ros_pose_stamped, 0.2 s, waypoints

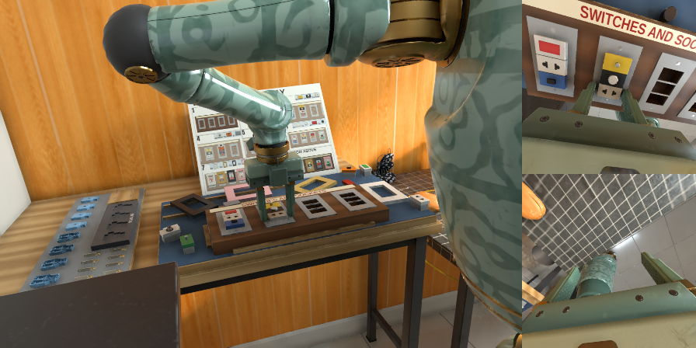R 465 -241 114, 0 0 -100, 0 -100 0, 110. L 246 426 66, 0 0 -100, 35 -94 0, 48. Base. Camera -437 348 408, 93 14 -34, 12 -99 -8
right_pose: {position: {x: 0.4650, y: -0.2415, z: 0.1136}, orientation: {x: 1.000, y: 0.001, z: 0.000, w: 0.001}}
right_gripper: {position: 0.1100}
left_pose: {position: {x: 0.2461, y: 0.4256, z: 0.0662}, orientation: {x: 0.984, y: 0.177, z: 0.002, w: 0.001}}
left_gripper: {position: 0.0476}
base: {forward: 0.0000, left: 0.0000, turn_left: 0.000}

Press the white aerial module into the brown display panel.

right_pose: {position: {x: 0.4653, y: -0.2417, z: 0.1132}, orientation: {x: 1.000, y: 0.001, z: 0.000, w: 0.001}}
left_pose: {position: {x: 0.2466, y: 0.4252, z: 0.0664}, orientation: {x: 0.984, y: 0.176, z: 0.003, w: 0.000}}
base: {forward: 0.0002, left: 0.0002, turn_left: 0.000}
